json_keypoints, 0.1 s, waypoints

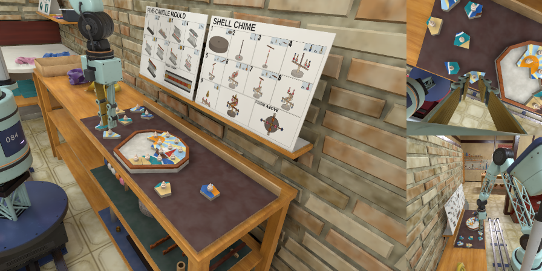R 569 -17 79, 0 0 -100, 85 -52 0, 28. Base. Camera 975 -872 522, -4 88 -48, 99 8 7
{"arm": {"points": [568.7, -17.3, 199.4, 548.3, -4.5, 79.4, 589.1, -29.3, 79.3]}, "base": [0.0, 0.0, 0.000]}

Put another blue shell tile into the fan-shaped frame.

{"arm": {"points": [568.7, -17.3, 173.4, 548.3, -4.5, 53.4, 589.1, -29.3, 53.3]}, "base": [-0.1, 0.0, 0.000]}
